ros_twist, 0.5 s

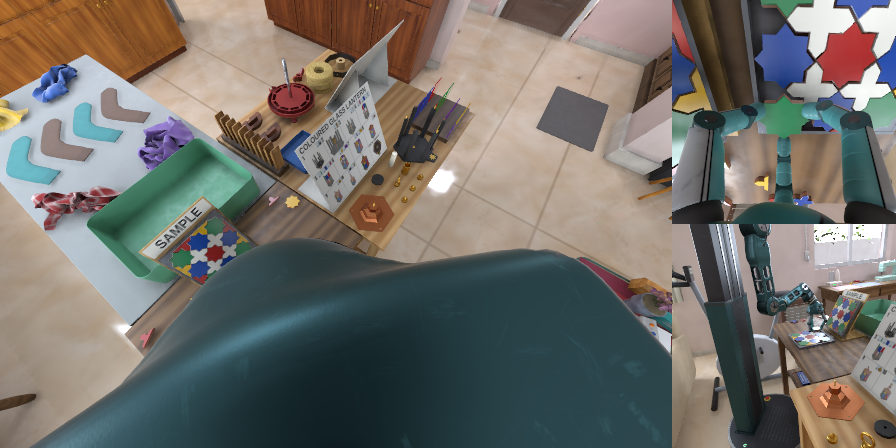R 286 243 40, 0 0 -100, -100 -1 0, 48, tips 0 -33 152, 28 16 151, -28 16 152. Base. Camera 84 -24 820, 37 -16 -91, -40 -92 0

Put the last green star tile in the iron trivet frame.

twist: {linear: {x: -0.001, y: 0.001, z: -0.007}, angular: {x: 0.00, y: 0.00, z: 0.00}}
gripper: {position: 0.050}
thumb: {thumb_x: 0.000, thumb_y: -0.023, thumb_z: 0.007}
index: {index_x: 0.027, index_y: 0.016, index_z: 0.009}
middle: {middle_x: -0.027, middle_y: 0.016, middle_z: 0.009}
cmd_vel: {linear: {x: 0.000, y: 0.000}, angular: {z: 0.000}}
